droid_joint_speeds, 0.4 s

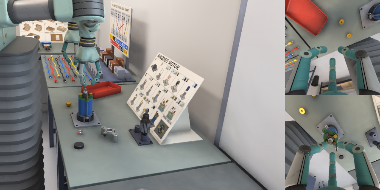R joints 102 18 -109 115 -111 85 -53, 402 -31 981, 0 0 -100, 56 -83 0, 30, tips 0 -23 147, 20 11 147, -20 11 147. L joints 83 53 -82 138 -130 116 -30, 342 220 1001, 0 0 -100, 24 -97 0, 34, tips 0 25 146, 21 -13 147, -22 -12 147. Torso joints 417. Base. Camera 391 -1198 1378, 19 91 -36, 98 -18 8

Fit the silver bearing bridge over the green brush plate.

[-0.07, 0.30, 0.07, -0.05, -0.09, 0.16, 1.18, 0.48, 0.000, -0.033, -0.001, 0.028, 0.018, 0.000, -0.029, 0.018, 0.000, 0.00, 0.00, 0.00, 0.00, 0.00, 0.00, 0.00, 0.76, 0.000, 0.000, 0.000, 0.000, 0.000, 0.000, 0.000, 0.000, 0.000, 0.000, 0.000, 0.000, 0.000]
